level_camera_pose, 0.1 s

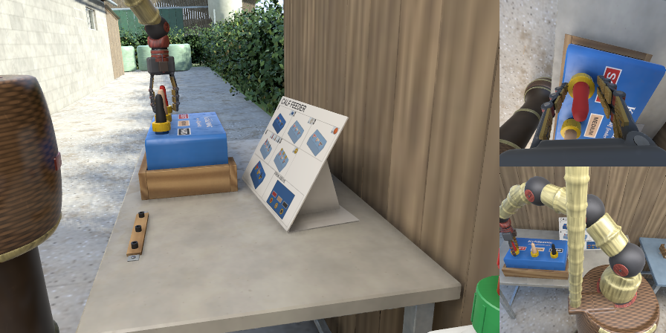R -323 220 1506, 0 100 -1, 91 0 41, 64. Camera 1197, -1 29 96, 100 4 0
R419555626500600499591500541064

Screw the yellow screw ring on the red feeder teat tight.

R419555626500600499562501579064
